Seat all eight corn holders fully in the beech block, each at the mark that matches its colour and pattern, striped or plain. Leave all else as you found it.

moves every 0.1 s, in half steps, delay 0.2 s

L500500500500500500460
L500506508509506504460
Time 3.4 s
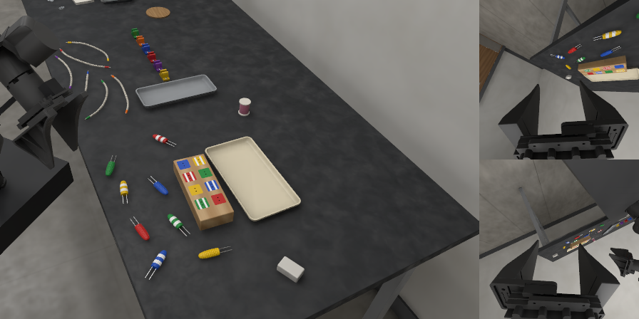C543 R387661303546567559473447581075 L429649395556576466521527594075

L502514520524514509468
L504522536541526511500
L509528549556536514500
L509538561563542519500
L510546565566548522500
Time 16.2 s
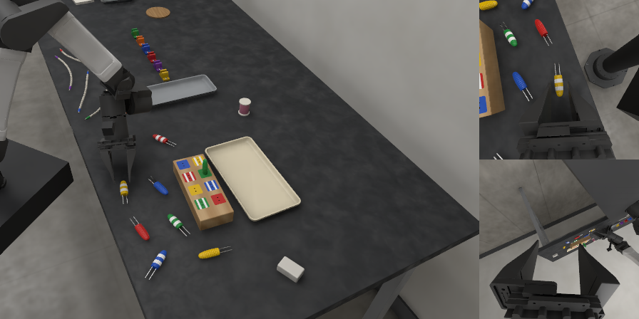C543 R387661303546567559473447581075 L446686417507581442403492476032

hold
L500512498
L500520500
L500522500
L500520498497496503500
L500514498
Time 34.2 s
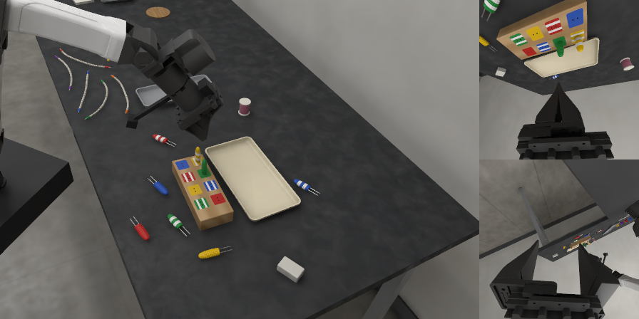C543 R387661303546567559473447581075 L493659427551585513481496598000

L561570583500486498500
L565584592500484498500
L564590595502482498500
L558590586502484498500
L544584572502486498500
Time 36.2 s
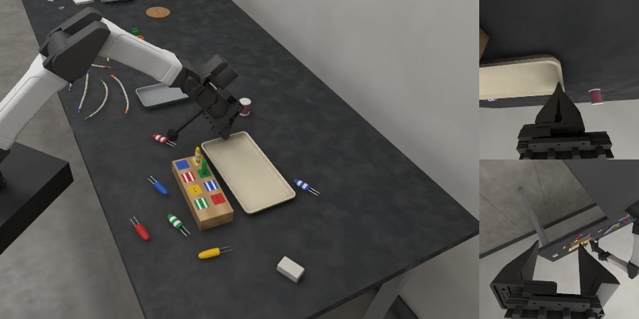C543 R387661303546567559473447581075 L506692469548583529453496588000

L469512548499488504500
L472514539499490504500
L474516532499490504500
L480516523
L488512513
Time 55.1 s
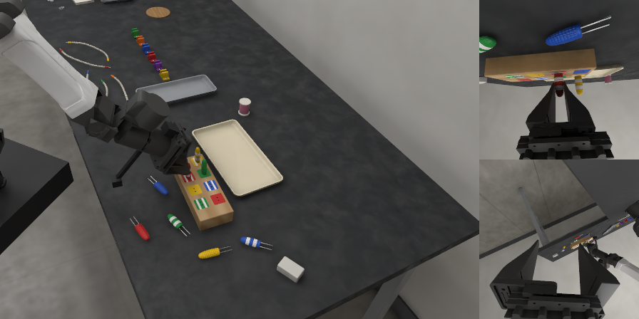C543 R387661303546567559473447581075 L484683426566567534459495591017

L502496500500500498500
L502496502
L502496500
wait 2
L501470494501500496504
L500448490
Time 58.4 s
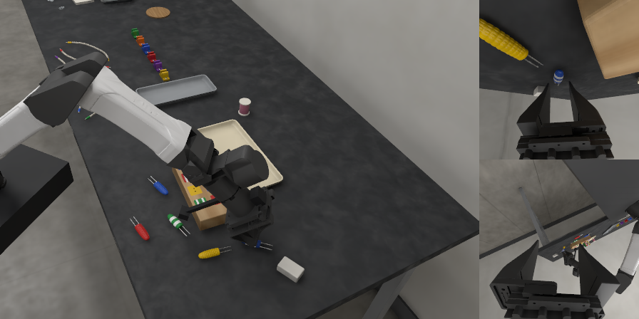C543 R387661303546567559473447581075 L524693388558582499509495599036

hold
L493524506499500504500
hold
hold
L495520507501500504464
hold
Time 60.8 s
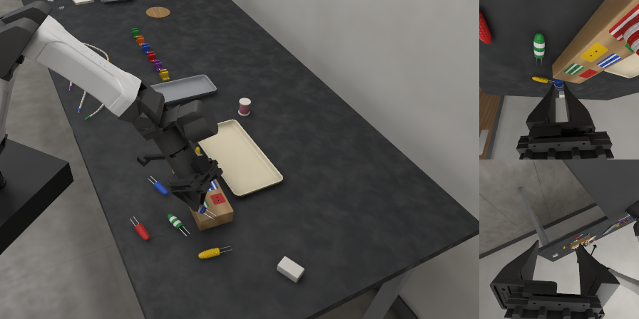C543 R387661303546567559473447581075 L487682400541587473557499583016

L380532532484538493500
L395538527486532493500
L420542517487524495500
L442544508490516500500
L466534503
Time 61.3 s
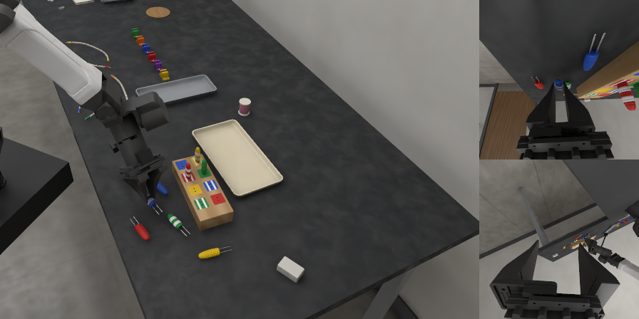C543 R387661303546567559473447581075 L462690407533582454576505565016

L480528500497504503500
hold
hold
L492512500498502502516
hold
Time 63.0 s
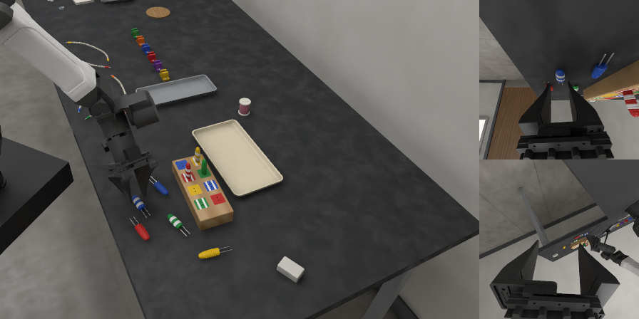C543 R387661303546567559473447581075 L457687408531580450574513566032

L499498504478434548500
L499504504476430550500
L498502502476428550500
L501502504476428548500
L503502505478428548500
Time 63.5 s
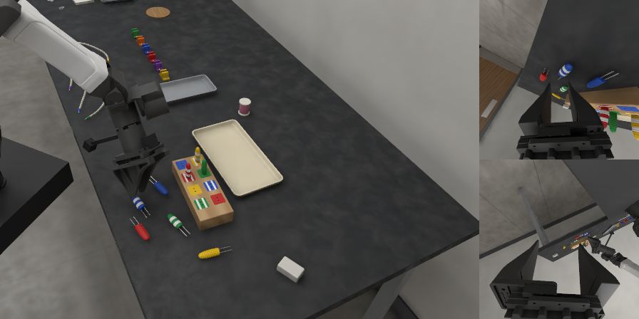C543 R387661303546567559473447581075 L457685408529582450530542586032

L503502505478428548500
L503500505478426550500
L501502506478426550500
L497506505478426550500
L492508502479426552500
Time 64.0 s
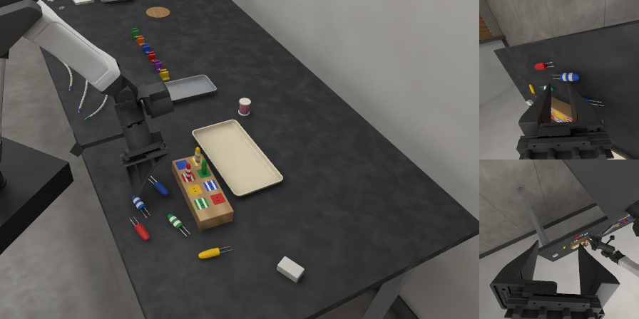C543 R387661303546567559473447581075 L457685408526582450462557573032

L490510500479426554500
L490510500479428554500
L495504503478428550500
L499496506481426545500
L499496506481426545500
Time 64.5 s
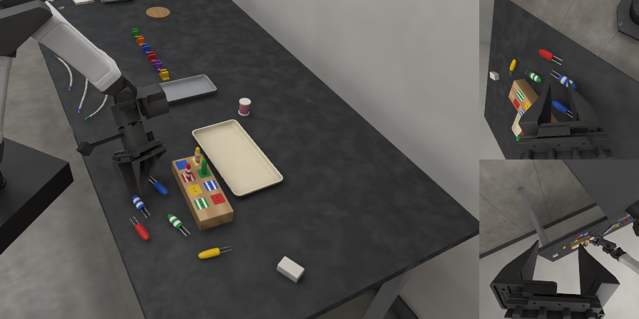C543 R387661303546567559473447581075 L457685408524583450412541526032

L499496506481426545500
L501498506483428545500
L501500506483430543500
L499504506486440538500
L497510503488452531500
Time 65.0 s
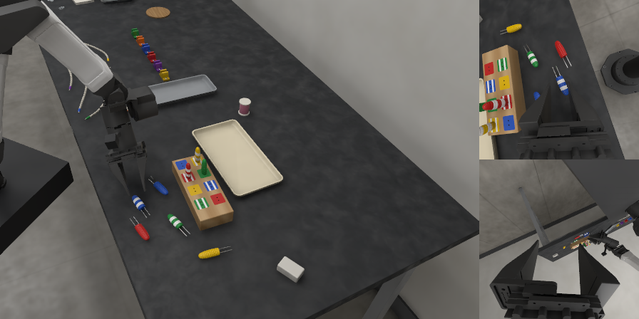C543 R387661303546567559473447581075 L457685408522583449406504466032

L494518499493468524500
L491524498496480517500
L492520500498490511500
L494516499
L493512497499500504500
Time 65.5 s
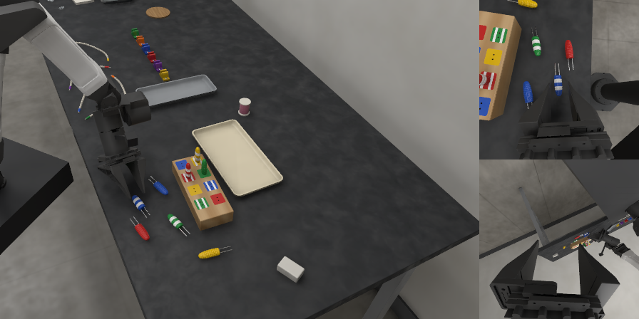C543 R387661303546567559473447581075 L457687408520583449421482441032

hold
hold
L496516501
L497526505500502500500
L499528504
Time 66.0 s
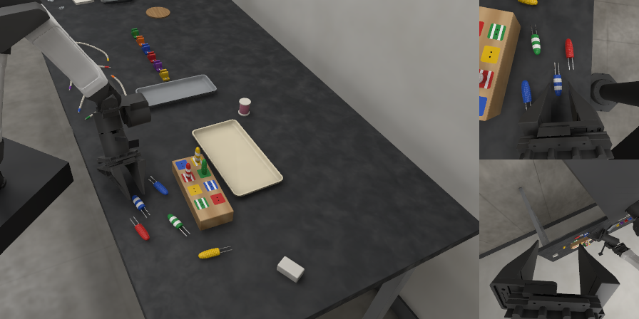C543 R387661303546567559473447581075 L457688408519583448422481440032

L501524506500502498500
L501518506
L503514503
hold
hold
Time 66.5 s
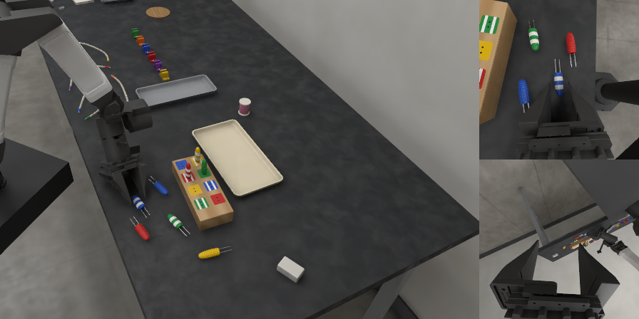C543 R387661303546567559473447581075 L457693408519583448421481441032

hold
L502504502500502500494
hold
L501504504500500500494
hold
L500504500500500500494
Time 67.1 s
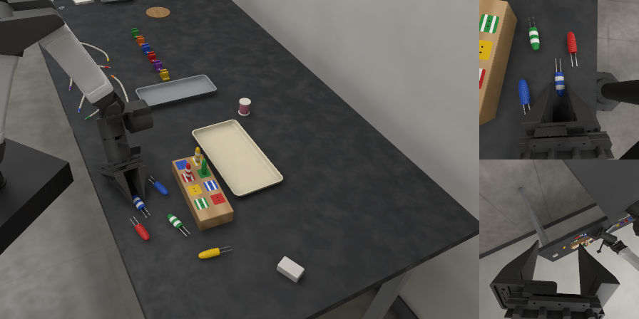C543 R387661303546567559473447581075 L457693408519583448421482442020

hold
L500504502500500500495
hold
L500504500498500500495
L500504500498500500504
hold
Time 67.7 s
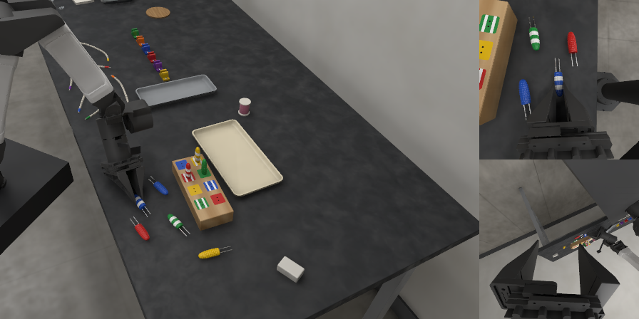C543 R387661303546567559473447581075 L457693408519583448421482442015

L500502502
hold
hold
L500502502500500500512
hold
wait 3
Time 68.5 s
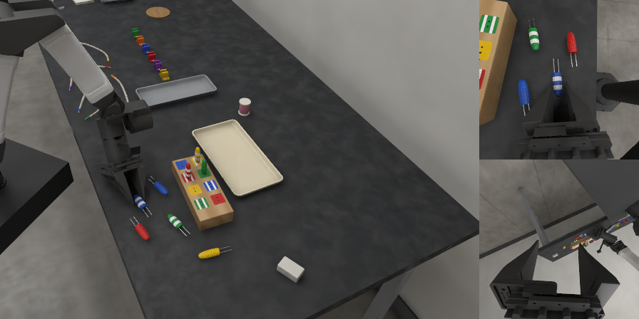C543 R387661303546567559473447581075 L457693408519583448421482442027

hold
L504500501507502492505
L508496500513502485500
L513494505515502482500
L511492504511502485500
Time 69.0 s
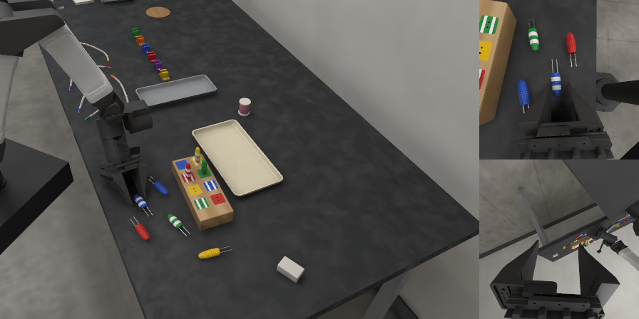C543 R387661303546567559473447581075 L457693408520583448420483442032

L509494502508500490500
hold
hold
hold
L498504498500500502500
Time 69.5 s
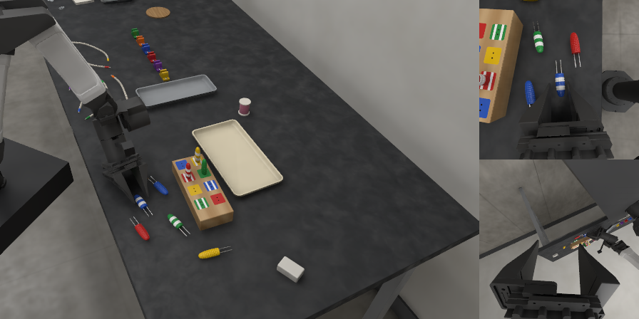C543 R387661303546567559473447581075 L459693409527584453419493442032

L495510497498500502500
L495512497
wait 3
L495508497499500504494
hold
L495506497498500502494
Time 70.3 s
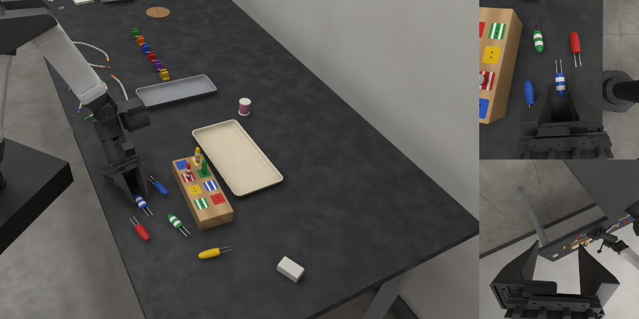C543 R387661303546567559473447581075 L459693409527584453419493442032

hold
L497506497500500502494
hold
L498506498500500502494
hold
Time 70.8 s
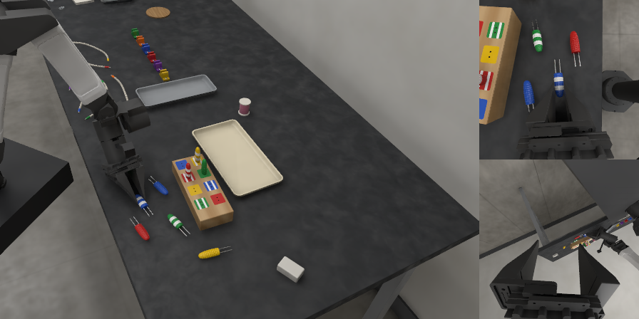C543 R387661303546567559473447581075 L459694409526584453419493442017

L497504497
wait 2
L506482501505506497500
L515460505514512489500
L526446509525524482500
L537442512536536476500
L544446515547548471500
L549450516555556470500
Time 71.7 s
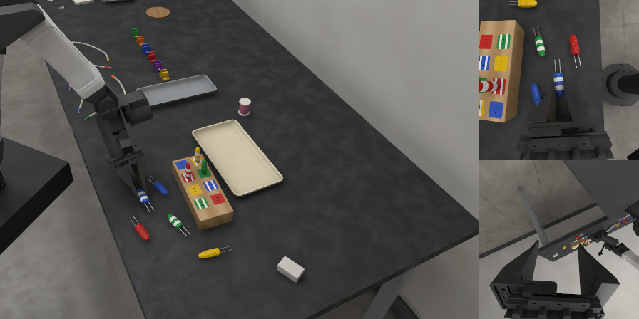C543 R387661303546567559473447581075 L461687410527588460412505453017

L555450517559560469500
L561450515561560468500
L561450517563558468500
L561450517565558469500
L563450517565558471500
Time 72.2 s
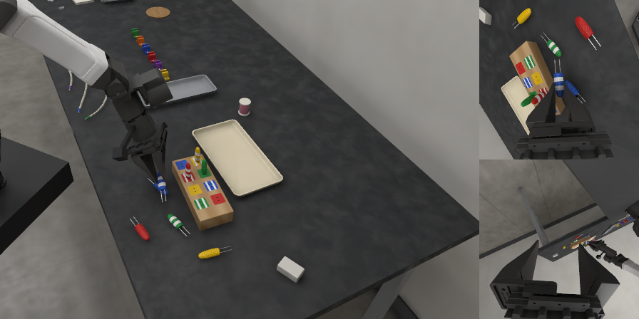C543 R387661303546567559473447581075 L471679413533593485406534501017

L567450516567558471500
L569458516568556475500
L569466516569554479500
L573466515571550480500
L573472515571546480500
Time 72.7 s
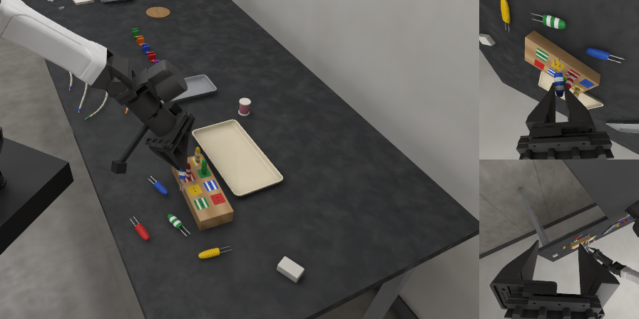C543 R387661303546567559473447581075 L483673418548586515427531560017

L564486511564540486500
L548502506556532492500
L529520502540522497500
L516532497526512498500
L505538495
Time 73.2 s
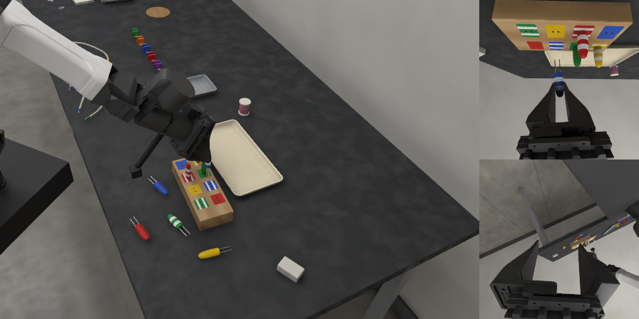C543 R387661303546567559473447581075 L497668421566566536454499589017

L500538492
L499532494
L497526497500500500500
L497520497
hold
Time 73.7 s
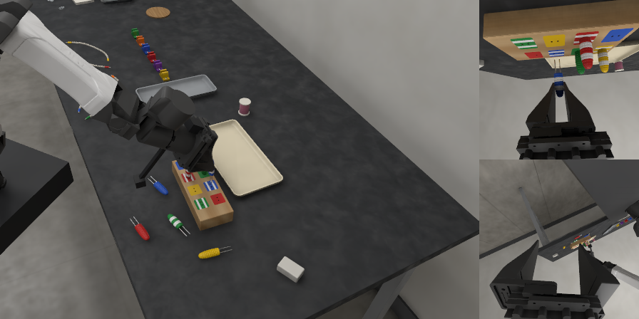C543 R387661303546567559473447581075 L498673420568563538456493590017

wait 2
L500512500
L502510502
L504510501
L504508499502500500500
hold
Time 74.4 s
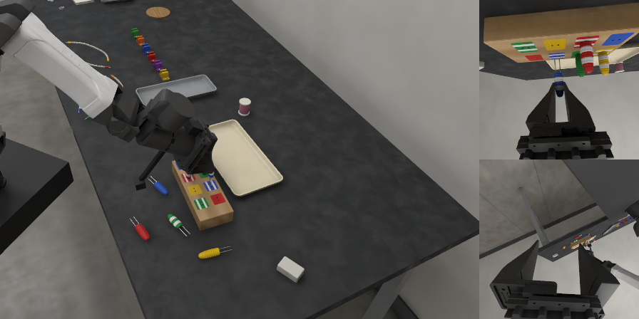C543 R387661303546567559473447581075 L498674420568563538456493590017

hold
hold
L500510502500500502500
L500514500
L500522498501502504500
L498526500501500506500
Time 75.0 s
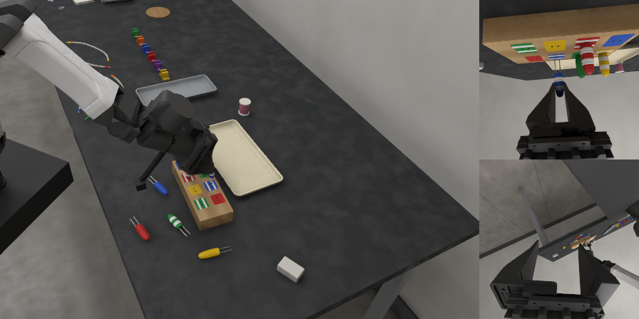C543 R387661303546567559473447581075 L499675421568562538456493590017

L497528497499502506500
L494524499499500506500
L491522498500502508500
L488520501500500510500
hold
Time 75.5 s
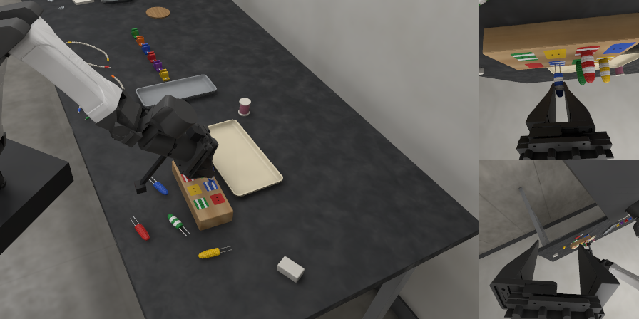C543 R387661303546567559473447581075 L498678420567564538457492590017

L488518501
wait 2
L490526500501500504500
L492534502500500498500
L490540502
L491538498
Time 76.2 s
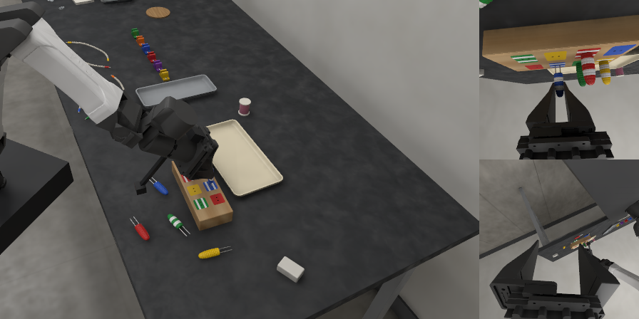C543 R387661303546567559473447581075 L498679420567564538456492590017

L490532500
L488530503
hold
hold
L496510499500500502511
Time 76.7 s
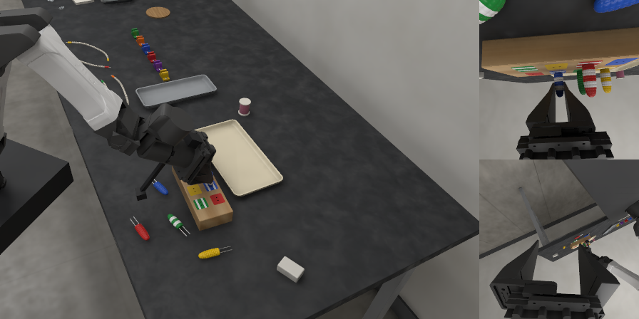C543 R387661303546567559473447581075 L498683421569562538456493590017

L502496502500500498500
L503492503
hold
hold
hold
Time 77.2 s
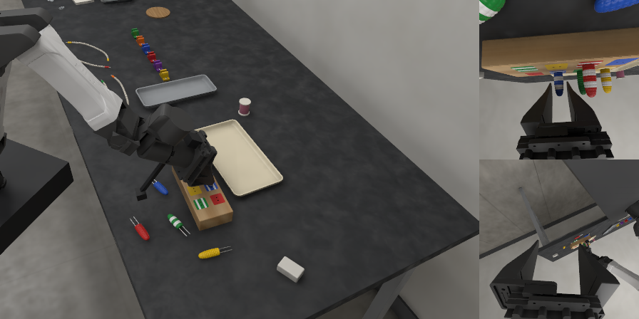C543 R387661303546567559473447581075 L498683420569562538456493590028

L499468496502502498504
L494448489504504499500
L479440480506512511500
L470450466508522527500
L457478454513532548500
L448502450518540564500
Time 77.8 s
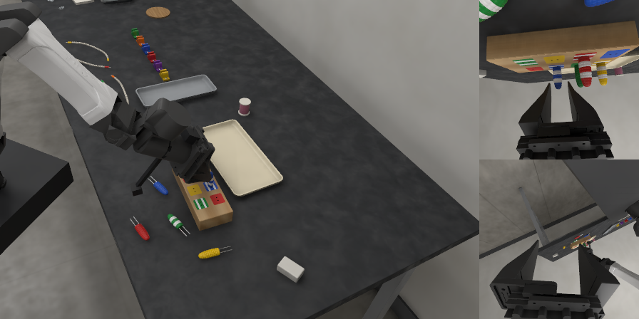C543 R387661303546567559473447581075 L495677418566565537461488591032

L444508449520548571500
L446510448520550573500
L446512448518552574500
L443514447519554576500
L446514448518554574500
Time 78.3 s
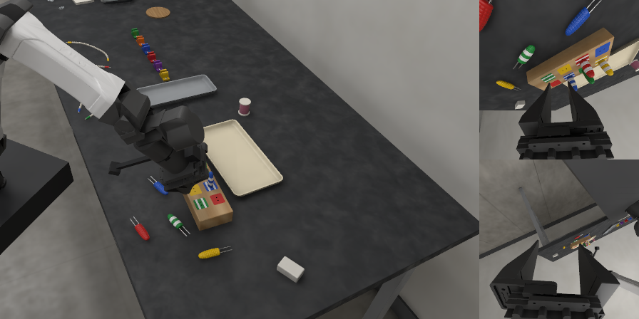C543 R387661303546567559473447581075 L483677408536588530505466594032

L450514449516554572500
L452518449514552573500
L452522451513550571500
L458524456512544563500
L468526464509536551500
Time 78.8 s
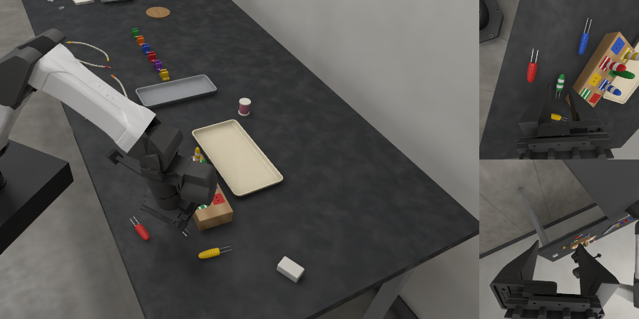C543 R387661303546567559473447581075 L471679398497594535556473578032

L484524473505524534500
L496520480502514518500
L499514486
hold
hold
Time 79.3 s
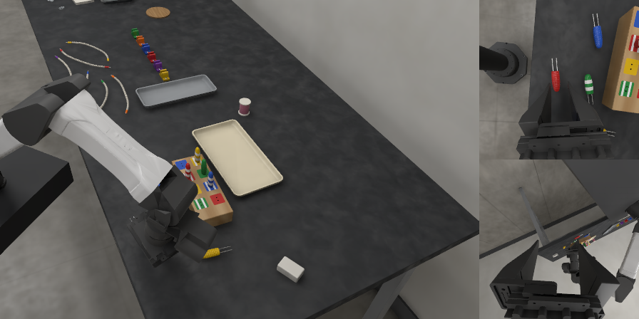C543 R387661303546567559473447581075 L465683391475586545580492559032

hold
L493524497501502506500
L491534498501500506500
L491538498
L489534498501500504500
L491528498
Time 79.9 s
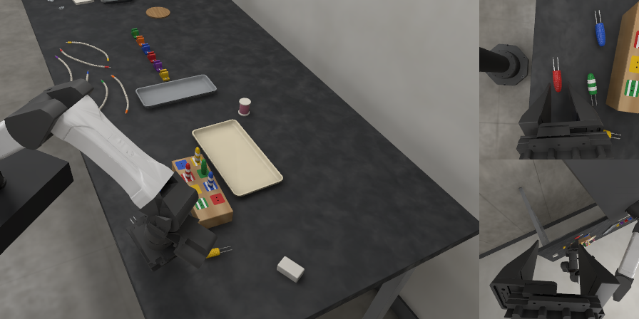C543 R387661303546567559473447581075 L465685390475585545580493559032

L491524498
L493518497501500504500
hold
hold
hold
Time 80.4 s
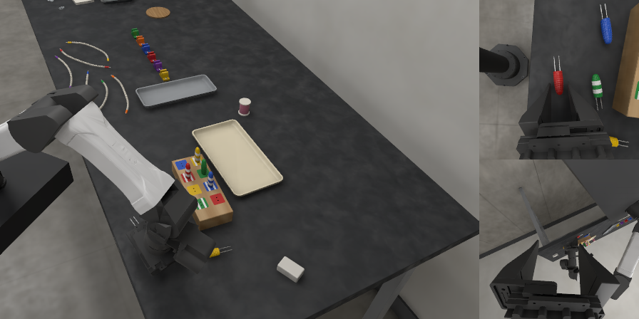C543 R387661303546567559473447581075 L464689390474585545581493559032

L493510497501500504494
hold
L493510497500500502494
hold
L495510497501500504494
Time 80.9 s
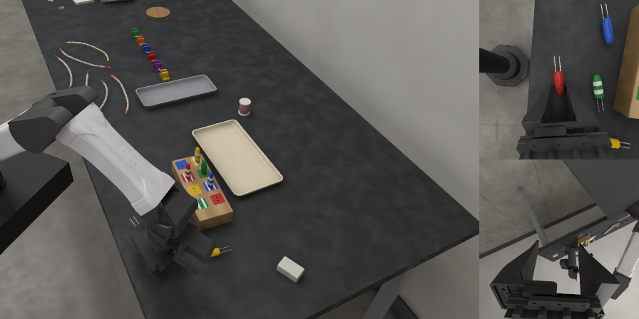C543 R387661303546567559473447581075 L464689390474585545581494559026

hold
L495510497500500502494
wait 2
L507486505500496492500
L517462511500490480500
L530444516498484462500
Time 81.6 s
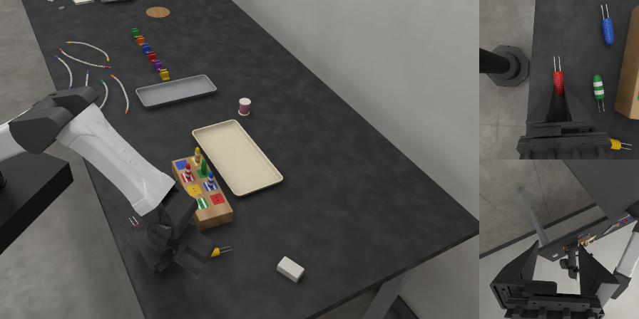C543 R387661303546567559473447581075 L464689391473585546580494559017

L542436522496476446500
L555440529495468429500
L563448533495462421500
L561456536493458420500
L557460537491454420500
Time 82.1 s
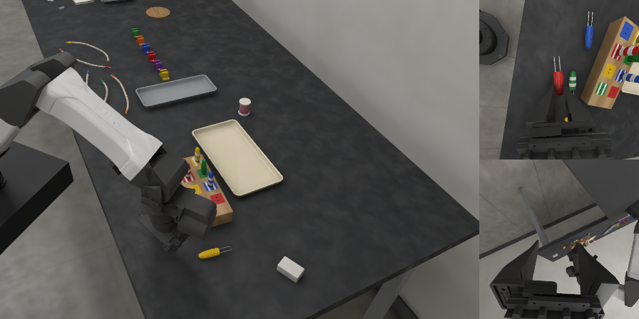C543 R387661303546567559473447581075 L474679395504591540558465574017

L553464538489454421500
L555466537487454421500
L557466537485454421500
L561464536483454420500
L561464536480454418500
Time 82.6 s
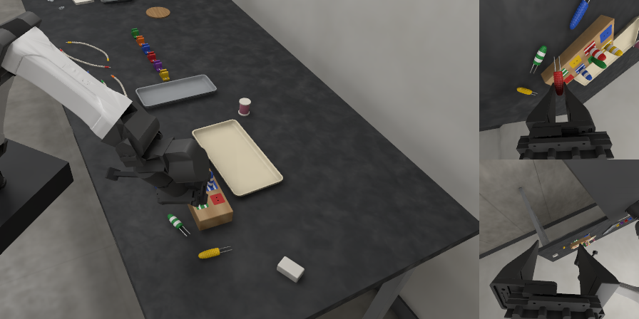C543 R387661303546567559473447581075 L486674402542581540506453588017

L557472537479456421500
L548494534479460433500
L538516533483466449500
L527524529488476464500
L517530523493486479500
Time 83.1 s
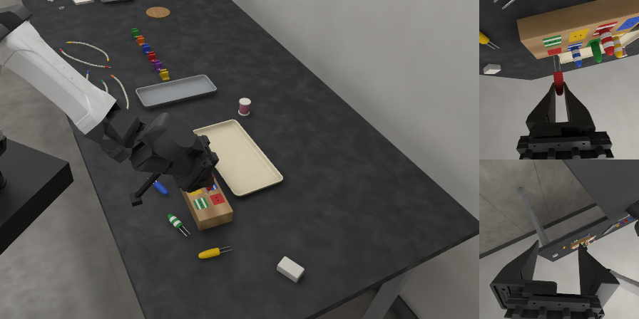C543 R387661303546567559473447581075 L500670408569555548455480587017

L506532517
L499532513
L496524509500498502500
hold
hold
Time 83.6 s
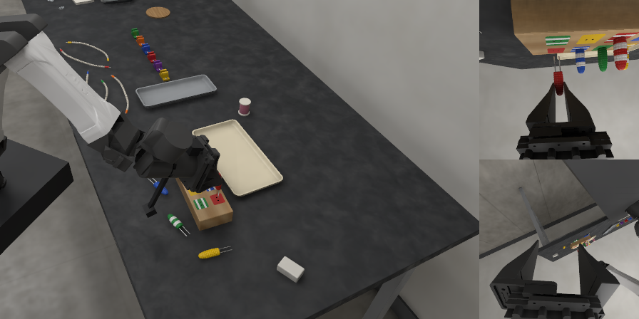C543 R387661303546567559473447581075 L504673411572547551447490584017

L500512502500500500500
L504510499498502500500
hold
L502510500
hold
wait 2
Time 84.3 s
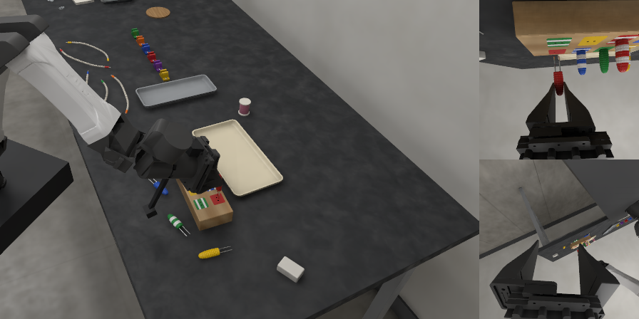C543 R387661303546567559473447581075 L504674411573547550447491585017

L500510502500500502500
L498514502502498502500
L499516504
L499516506501498504500
L498522500
L498528498499502506500
L496528499499502506500
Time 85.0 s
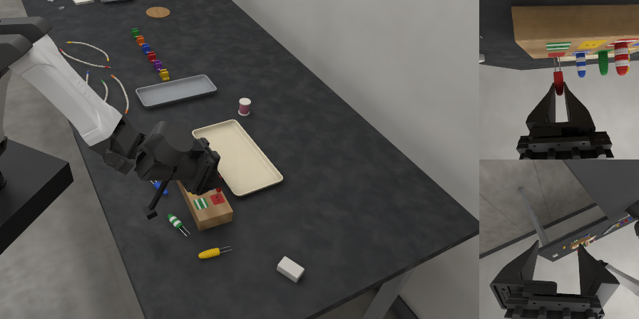C543 R387661303546567559473447581075 L504675411572547551447490584017

L494528499500502508500
L490524502502500508500
L488524501502500510500
hold
hold
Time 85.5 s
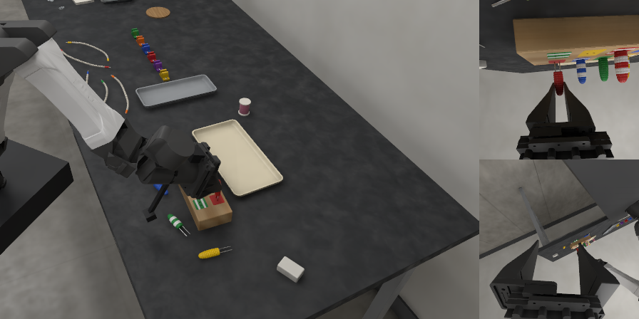C543 R387661303546567559473447581075 L504678411571549550448489585017

hold
L490528502501500504500
L492536502500500500500
L492542502500500498500
L490540502
L490534500
L490526500
